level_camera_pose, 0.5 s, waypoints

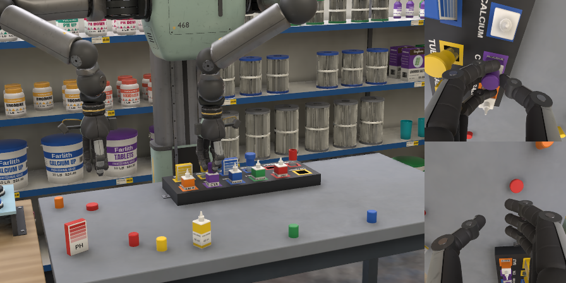R -321 471 1564, 0 100 -1, -33 1 94, 28, tips 0 -24 145, 23 22 147, 0 22 146, -23 22 146. L -12 514 1690, -1 100 0, 45 0 -89, 17, tips 0 12 143, 23 -2 142, 0 -23 148, -23 -3 142. Base. Camera 608, -1 25 97, 100 3 0
R420618641500600499467501594028t500500500i500500500m500500500r500500500 L497628672499600500545500411017t500500500i500500500m500500500r500500500 B500500500

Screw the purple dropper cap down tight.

L497629673500600500435500424002t500483492m500526491r500501500
